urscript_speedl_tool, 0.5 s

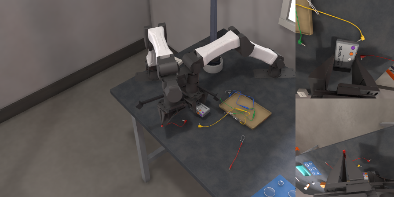R -40 1190 1044, 4 97 -23, -43 22 87, 6. L 119 1293 1215, 0 100 -1, -75 -1 -66, 51. Camera 1343, -6 70 71, 100 9 0

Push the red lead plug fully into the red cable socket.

speedl(in_tool([-0.001, 0.003, 0.002, -0.02, -0.01, 0.00]), a=5) # right
rq_move(255) # right
speedl(in_tool([0.000, 0.000, 0.000, 0.00, 0.00, 0.00]), a=5) # left
rq_move(116) # left
